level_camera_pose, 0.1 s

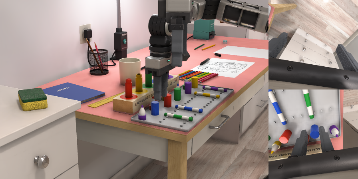R 75 389 1189, 0 100 0, -50 0 -87, 26. L 93 190 854, 0 100 0, -19 0 -98, 110. Base. Camera 1212, 0 30 95, 100 1 0
R519597547500600500450500413026 L523548464500600500481500402110 B500500500

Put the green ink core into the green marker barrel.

R521598546511599493450500413026
